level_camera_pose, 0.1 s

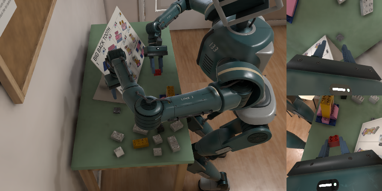R 41 901 940, 7 71 -70, -90 -27 -36, 31. L -125 863 762, -1 100 0, -89 -1 -46, 51. Base. Camera 1694, -2 76 65, 100 3 0
R510725485507571430410473464031 L469716440499600500411499454051 B500500500

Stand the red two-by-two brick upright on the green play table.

R510727489510559420403489479019
